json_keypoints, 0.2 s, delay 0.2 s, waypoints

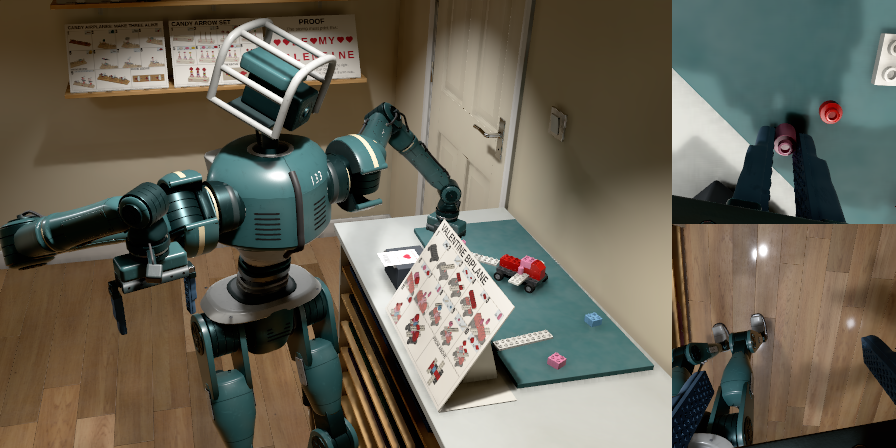R 331 -380 417, 0 0 -100, -2 -100 0, 110. L -84 635 35, 1 0 -100, 95 30 1, 15. Base. Camera 1366 -686 1136, -75 48 -46, 53 85 1
{"right": {"points": [330.3, -380.5, 536.7, 331.6, -315.4, 416.8, 329.4, -445.4, 416.6]}, "left": {"points": [-84.9, 635.2, 154.9, -66.8, 640.1, 35.0, -100.5, 629.5, 34.7]}, "base": [0.0, 0.0, 0.000]}

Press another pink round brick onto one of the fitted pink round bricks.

{"right": {"points": [330.7, -379.8, 536.3, 332.0, -314.6, 416.4, 329.7, -444.6, 416.2]}, "left": {"points": [-82.5, 636.8, 163.9, -68.1, 640.6, 44.0, -94.2, 632.3, 43.7]}, "base": [-0.2, 0.1, 0.000]}
